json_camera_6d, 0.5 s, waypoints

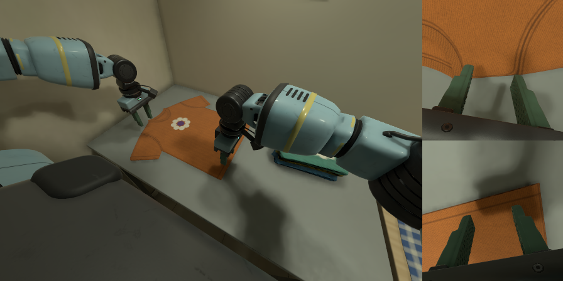R 56 52 485, 0 66 75, -52 64 -56, 46. L -284 -91 604, 1 66 75, -43 68 -59, 46. Base. Head 29 49. Camera 1254, 0 -66 -75
{"right": {"position": [0.056, 0.052, 0.485], "rotation": [0.851, 0.396, -0.344, -0.525, 0.641, -0.560], "gripper": 0.046}, "left": {"position": [-0.284, -0.091, 0.604], "rotation": [0.903, 0.318, -0.288, -0.429, 0.682, -0.593], "gripper": 0.046}, "base": [0.000, 0.000, 0.000], "head": [0.499, 0.851]}

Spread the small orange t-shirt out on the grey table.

{"right": {"position": [0.054, 0.055, 0.492], "rotation": [0.877, 0.362, -0.316, -0.481, 0.660, -0.577], "gripper": 0.043}, "left": {"position": [-0.283, -0.090, 0.613], "rotation": [0.883, 0.351, -0.312, -0.470, 0.670, -0.574], "gripper": 0.043}, "base": [0.000, 0.000, 0.000], "head": [0.500, 0.851]}
